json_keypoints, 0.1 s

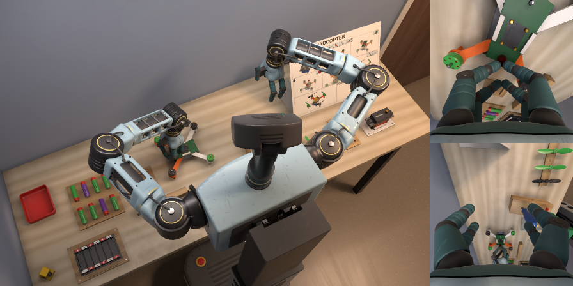R 423 -282 269, 0 0 -100, -100 1 0, 85, tips 19 -51 131, 19 50 131, -19 51 131, -19 -50 131. L 430 111 68, -7 16 -98, -93 -38 0, 2, tips 18 10 129, 19 -9 129, -19 -6 129, -19 7 129. Base. Camera -276 320 1477, 42 -24 -88, -44 -90 3
{"right": {"points": [423.1, -281.9, 389.4, 475.7, -282.0, 269.4, 370.4, -281.1, 269.4], "thumb": [18.6, -51.1, 131.0], "index": [18.6, 50.5, 131.2], "middle": [-18.6, 50.6, 131.4], "ring": [-18.6, -50.4, 131.2]}, "left": {"points": [438.0, 91.5, 185.9, 419.5, 106.6, 67.8, 439.9, 115.0, 67.8], "thumb": [18.3, 9.8, 129.5], "index": [18.6, -8.6, 129.5], "middle": [-18.6, -5.8, 129.3], "ring": [-18.6, 7.3, 129.2]}, "base": [0.0, 0.0, 0.000]}

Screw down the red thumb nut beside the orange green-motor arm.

{"right": {"points": [423.1, -281.8, 389.2, 475.7, -282.0, 269.2, 370.5, -281.1, 269.2], "thumb": [18.6, -50.9, 131.1], "index": [18.6, 51.3, 131.1], "middle": [-18.6, 50.4, 131.4], "ring": [-18.6, -50.6, 131.2]}, "left": {"points": [437.4, 92.1, 175.7, 419.7, 107.8, 57.7, 438.2, 115.3, 57.6], "thumb": [18.3, 1.3, 126.0], "index": [18.6, 5.9, 123.0], "middle": [-18.6, 7.5, 122.4], "ring": [-18.6, -5.5, 122.8]}}
